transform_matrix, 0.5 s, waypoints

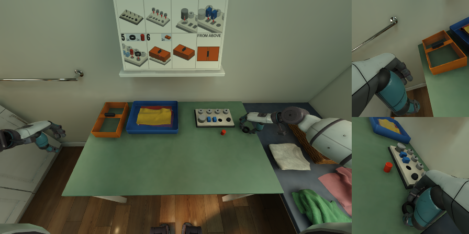R 598 -447 21, 2 2 -100, 70 71 3, 33, tips 21 30 153, 29 83 154, 6 84 154. L 440 548 161, -1 -1 -100, -97 -26 1, 56, tips 22 -19 154, 30 -96 155, 6 -96 155. Base. Head 0 52. Camera 170 0 693, 61 0 -79, 0 -100 0
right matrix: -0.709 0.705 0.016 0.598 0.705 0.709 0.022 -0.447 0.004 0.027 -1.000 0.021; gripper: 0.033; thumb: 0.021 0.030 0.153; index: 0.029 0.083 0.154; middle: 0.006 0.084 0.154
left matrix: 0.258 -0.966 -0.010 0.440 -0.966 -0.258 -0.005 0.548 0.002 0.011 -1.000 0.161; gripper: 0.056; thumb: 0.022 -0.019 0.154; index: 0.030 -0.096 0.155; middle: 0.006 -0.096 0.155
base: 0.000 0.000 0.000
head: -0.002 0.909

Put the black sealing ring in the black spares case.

right matrix: -0.709 0.705 0.019 0.600 0.705 0.709 0.024 -0.445 0.003 0.030 -1.000 0.045; gripper: 0.018; thumb: 0.021 0.036 0.152; index: 0.029 0.078 0.153; middle: 0.006 0.082 0.153
left middle: 0.006 -0.095 0.154
